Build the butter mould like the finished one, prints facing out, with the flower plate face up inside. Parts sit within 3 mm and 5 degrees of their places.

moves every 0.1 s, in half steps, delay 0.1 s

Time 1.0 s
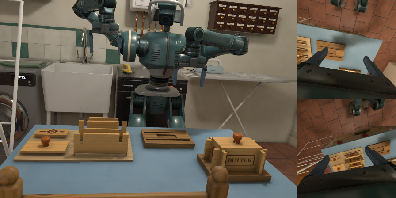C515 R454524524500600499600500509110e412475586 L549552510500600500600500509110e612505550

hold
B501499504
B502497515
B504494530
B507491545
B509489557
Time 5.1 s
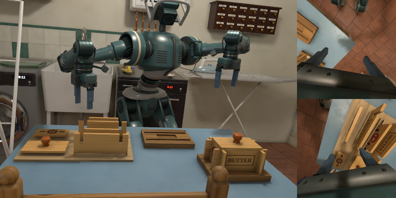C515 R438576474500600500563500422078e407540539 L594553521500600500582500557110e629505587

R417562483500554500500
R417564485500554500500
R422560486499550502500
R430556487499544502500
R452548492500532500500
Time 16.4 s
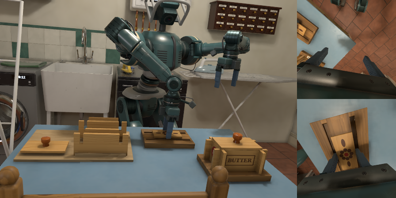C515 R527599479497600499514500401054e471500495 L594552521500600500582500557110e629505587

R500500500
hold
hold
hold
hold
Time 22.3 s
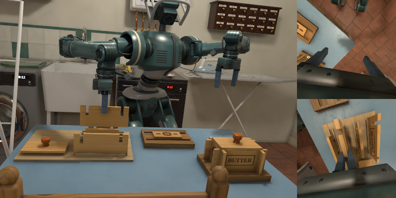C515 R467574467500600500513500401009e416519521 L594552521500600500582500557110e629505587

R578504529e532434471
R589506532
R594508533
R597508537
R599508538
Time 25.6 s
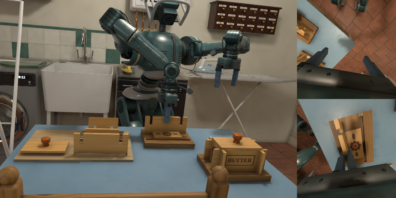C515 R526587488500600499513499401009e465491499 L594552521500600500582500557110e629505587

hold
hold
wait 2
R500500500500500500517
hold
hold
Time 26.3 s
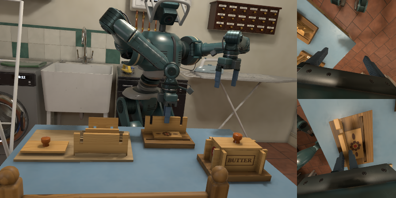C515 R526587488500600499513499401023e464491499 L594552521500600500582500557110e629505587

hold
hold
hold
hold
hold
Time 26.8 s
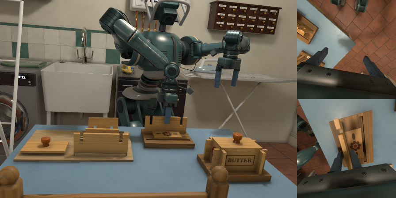C515 R526587488500600499513499401026e464491499 L594552521500600500582500557110e629505587

hold
hold
hold
hold
hold
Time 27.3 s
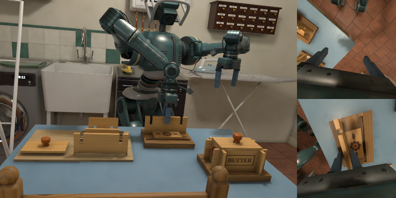C515 R526587488500600499513499401026e465491499 L594552521500600500582500557110e629505587

hold
hold
R500480500
R500456500
R497428497
R489414490500500500510
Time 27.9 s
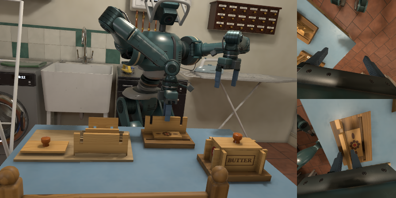C515 R526581488500600499513499401026e462488501 L594552521500600500582500557110e629505587

R472420472
R453436456
R433470441e439518512
R422496432
R417516427
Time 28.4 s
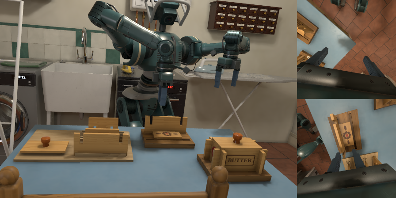C515 R515565478501600500513499401036e447488505 L594552521500600500582500557110e629505587

R418520426
R418522426
R417522429
R417522429
R417522427e485530498
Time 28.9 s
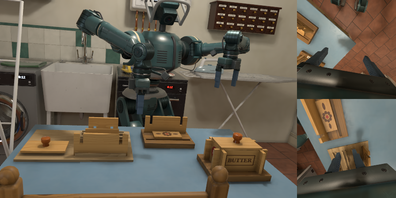C515 R493571459500600500513500401036e438496507 L594552521500600500582500557110e629505587

R417522427e492530494
R421520430e500524492
R427518435e508518490
R437520442
R457524462
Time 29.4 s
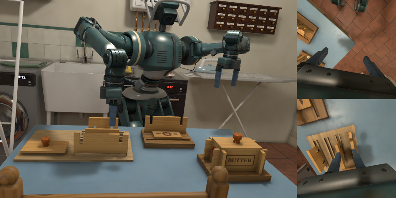C515 R472576441501600500513500401036e439502504 L594552521500600500582500557110e629505587

R478526481e516502490
R492516494
hold
R500500500500500500500
R500500500
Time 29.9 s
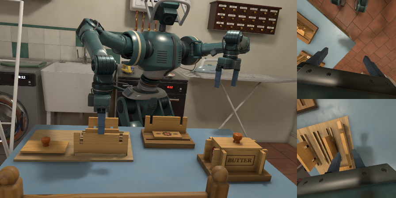C515 R467580437500600500513500401036e441503503 L594552521500600500582500557110e629505587

hold
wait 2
R502518499500500500485
R500536500
R500542500e516502492
R500536500
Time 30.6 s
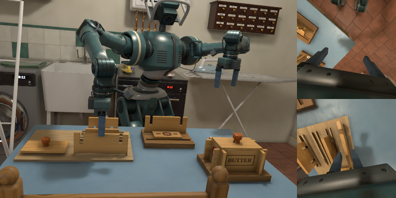C515 R467585437500600500513500401021e442504502 L594552521500600500582500557110e629505587

R501520502
hold
hold
R500500500500500500479
hold
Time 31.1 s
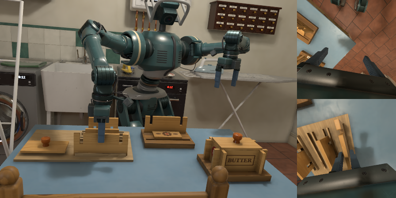C515 R467589437500600500513500401020e443504501 L594552521500600500582500557110e629505587

hold
hold
R500498500
R500484500
R500466500
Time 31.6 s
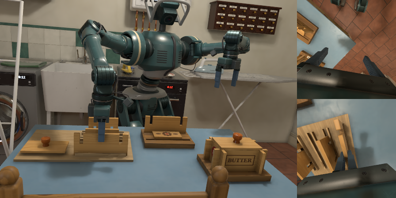C515 R467588437500600500513500401009e443504502 L594553521500600500582500557110e629505587

R500444500
R499436498
R499446498
R500462500
R500480500
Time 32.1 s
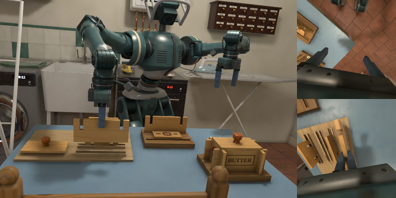C515 R467574437500600500513500401009e441499504 L594552521500600500582500557110e629505587

hold
hold
hold
R502480501500502500500
R505460503500506500500
R514448507498518501500
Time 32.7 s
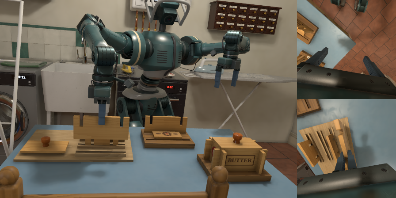C515 R468571437500600500512500401009e441497505 L594552521500600500582500557110e629505587

R522452513500532500500
R534470518500550500500
R543492524500564500500
R551508528500572500500
R549514530500574500500
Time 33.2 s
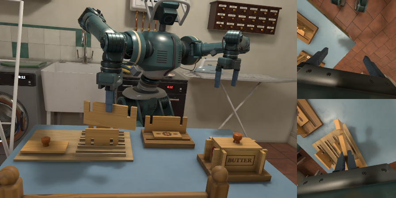C515 R476564441500600499471500404009e443490506 L594552521500600500582500557110e629505587

R549514530500576500500e518484499
R551514530500578500500e522484498
R551514528500578500500
R551514528500576500500
R551514530500576500500
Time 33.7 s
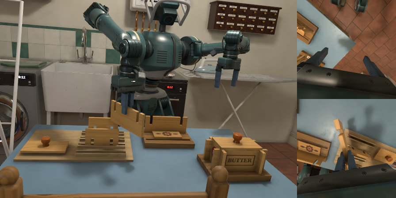C515 R489567449500600500417500445009e450485506 L594552521500600500582500557110e629505587

R551514530500576500500
R551514530500576500500e528490495
R549516528500576500500e519502493
R549516528500576500500e518506491
R551514528500576500500e518508491
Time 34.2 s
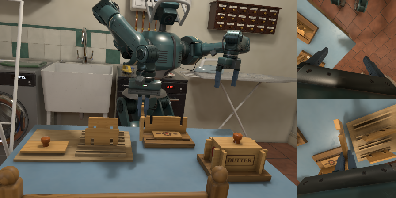C515 R503572456500600500400500510009e458483505 L594553521500600500582500557110e629505587

R553512529500578500500e518510489
R551514530500578500500e518512489
R551514530500576500500e524508489
R551514528498576501500e527508491
R551514528500576500500e527510491
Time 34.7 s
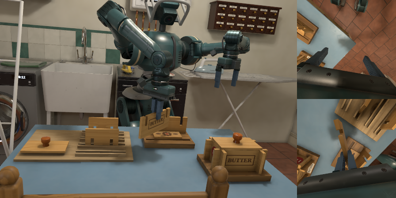C515 R516575464500600500430500571009e464485502 L594552521500600500582500557110e629505587

R551514528500576500500e528510490
R546512525500566500500e525512491
R537512521500554500500e521510492
R523518515500536500500e517508495
R512522507499520498500
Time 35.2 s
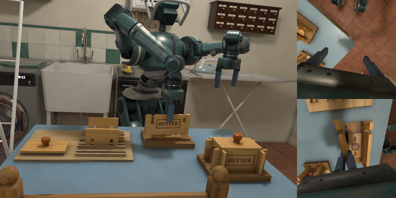C515 R528579470500600500481500598009e470488500 L594552521500600500582500557110e629505587

R503518503500508500500
R500506500500502500500
hold
hold
R500500500
R502504499
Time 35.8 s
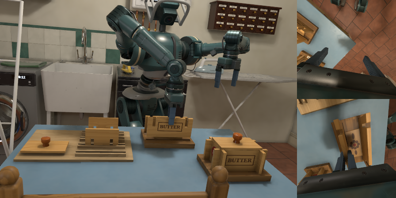C515 R529582471500600500486500599009e471489499 L594552521500600500582500557110e629505587

R502508501
R502510501
R500510500
R500510500
R500510500
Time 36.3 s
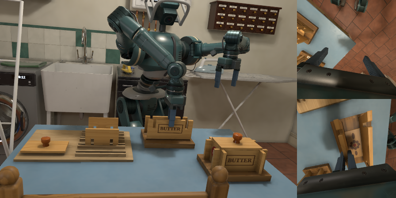C515 R529585471500600500486500599009e472490499 L594552521500600500582500557110e629505587

R500510500
R500510500
R500510500
R500498500
hold
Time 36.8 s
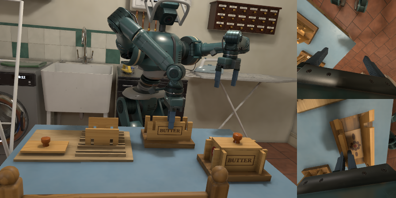C515 R529586471501600500486500599009e472490499 L594552521500600500582500557110e629505587

hold
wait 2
R500500500
hold
R498498501500502500500
hold
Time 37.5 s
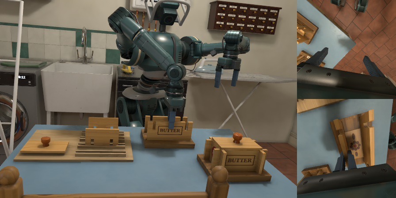C515 R529586471500600500487500599009e473490499 L594552521500600500582500557110e629505587

R500502500
R500506500
R500508500
R500508500
R500508500
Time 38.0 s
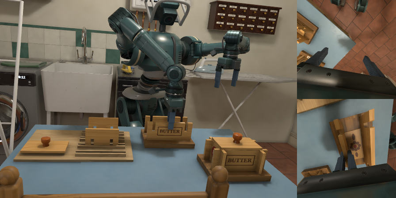C515 R529587471500600500487500599009e473490498 L594552521500600500582500557110e629505587

R500498500
hold
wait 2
R500500500
hold
R500500500500500500517
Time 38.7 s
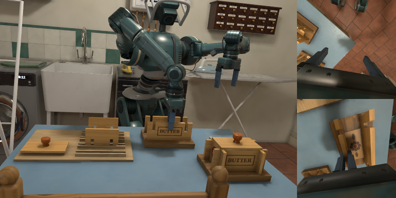C515 R529587471500600500487500599009e473490498 L594552521500600500582500557110e629505587

hold
hold
hold
hold
hold
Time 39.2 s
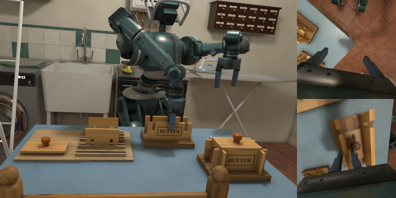C515 R529587471500600500487500599026e473490498 L594552521500600500582500557110e629505587

hold
hold
hold
hold
hold
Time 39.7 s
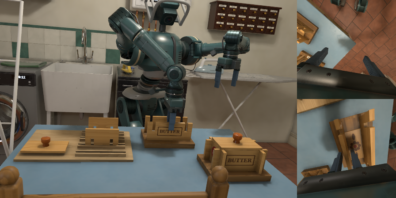C515 R529587471500600500487500599026e473490498 L594552521500600500582500557110e629505587

hold
hold
R498482501
R498460499
R488436495
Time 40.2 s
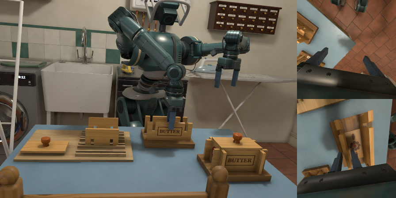C515 R529583471500600500487500599026e472488499 L594552521500600500582500557110e629505587

R475426490500500500510
R448438483
R426460478e429496515
R410486472e423512512
R403504468e426520511
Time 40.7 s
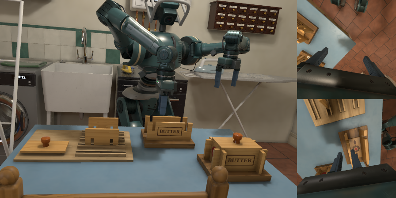C515 R514570466501600500487500599031e456485504 L594552521500600500582500557110e629505587

R399516469e429524515
R401518468e434528515
R398518467e436530517
R400518466e441532518
R401518468e445534519
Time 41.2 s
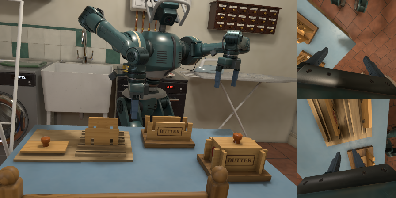C515 R487574458501600500487500599036e438492508 L594552521500600500582500557110e629505587

R403518470
R410516472
R425516476
R452520484499498502500
R475524490
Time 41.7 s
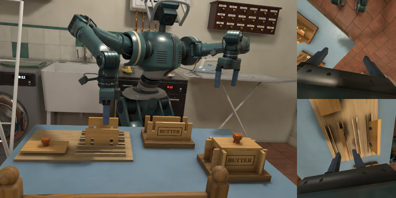C515 R466579452500600500486500599036e429500512 L594552521500600500582500557110e629505587

R491518496
hold
hold
hold
R502510499499500498485
R504522501
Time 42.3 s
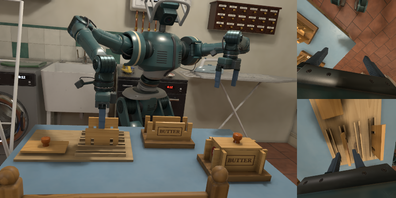C515 R465582451500600500486500599036e429501511 L594552521500600500582500557110e629505587

R504532501
R502534499
R500530500
R500522500
R500512500
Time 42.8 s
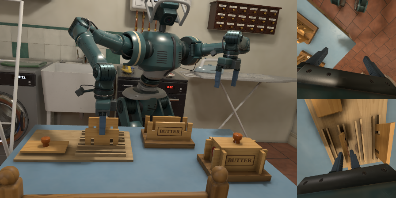C515 R466589451500600500486501599021e431502509 L594552521500600500582500557110e629505587

hold
hold
R500500500500502500479
hold
hold
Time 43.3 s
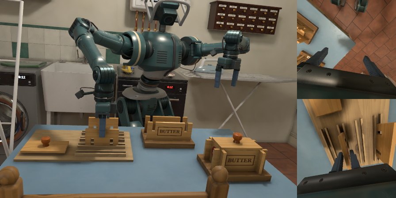C515 R466591451500600499487501599021e431502509 L594552521500600500582500557110e629505587

hold
hold
hold
hold
hold
R500496500
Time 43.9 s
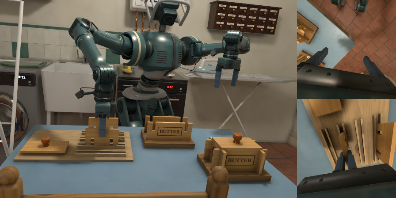C515 R466591451500600500487501599009e431502509 L594552521500600500582500557110e629505587

R499480498
R501460498
R500438500e485490514
R500428500e484488517
R500438500e489488513
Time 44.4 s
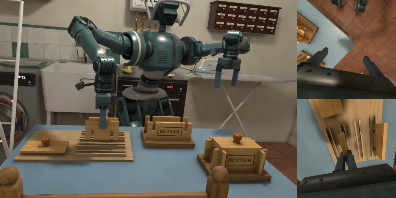C515 R466579451501600499487501599009e429500512 L594552521500600500582500557110e629505587

R500454500
R500478500
hold
R500500500
hold
R502498501500498500500
R513496509500486500500
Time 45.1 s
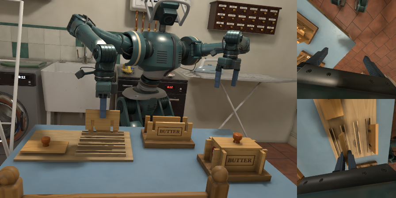C515 R466573451500600500487500599009e428499513 L594552521500600500582500557110e629505587

R527492516500472500500
R546488525500456500500
R561484534500442500500
R569482542500432500500
R571480543502430499500
